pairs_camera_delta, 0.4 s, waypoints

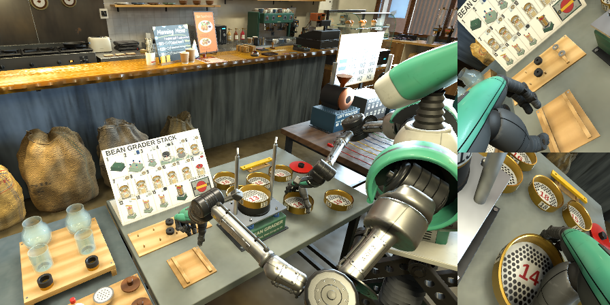R 278 202 1212, 1 91 42, -43 -38 82, 96, tips 15 -16 120, 21 114 118, 4 114 119, -13 112 119, -28 109 99. L -99 251 903, -2 89 45, 55 38 -74, 37, tips 15 -21 125, 24 -73 126, 6 -73 125, -10 -40 66, -21 -39 59. Base. Camera 790, 1 -89 -45

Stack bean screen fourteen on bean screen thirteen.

R: position x=-32 y=-96 z=-19 rotation rx=+0.1 ry=-7.7 rz=-3.9 thumb thumb_x=+0 thumb_y=+18 thumb_z=+4 index index_x=-1 index_y=-14 index_z=+5 middle middle_x=+0 middle_y=-6 middle_z=+1 ring ring_x=+0 ring_y=+0 ring_z=+0 little little_x=+0 little_y=+0 little_z=+0 | L: position x=+0 y=+0 z=+0 grip=-1 thumb thumb_x=+0 thumb_y=+0 thumb_z=+0 index index_x=+0 index_y=+0 index_z=+0 middle middle_x=+0 middle_y=+0 middle_z=+1 ring ring_x=+0 ring_y=+0 ring_z=+0 little little_x=+0 little_y=+0 little_z=-1 | base forward=+0 left=+0 turn_left=+0.0
